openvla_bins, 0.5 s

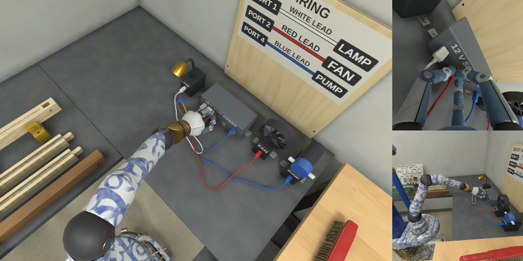R 55 -61 893, 63 -34 70, 78 26 -57, 3, tips 0 -13 146, 1 2 140, -11 9 146. Base. Camera 826, 4 -44 -90

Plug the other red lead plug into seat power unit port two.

130 127 128 128 128 128 4 128 129 127 127 128 128 129 127 127 128 128 128
